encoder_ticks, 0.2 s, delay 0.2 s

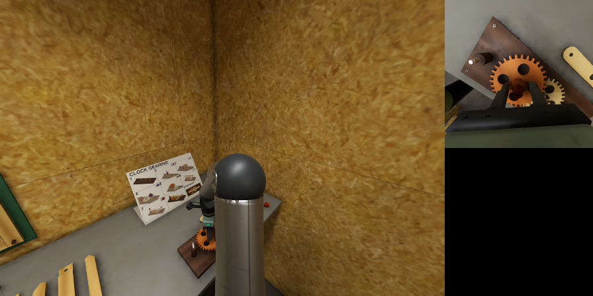R joints 51 18 19 118 -8 45 109, 395 -243 69, 0 0 -100, 69 -72 0, 44. Torso joints 499. Base. Camera -1 82 671, 66 -67 -34, -72 -70 0
2631,2253,2269,3390,1955,2562,3293,44,499,0,0,2048

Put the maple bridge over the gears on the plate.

2676,2299,2297,3241,1937,2670,3160,58,498,0,0,2048
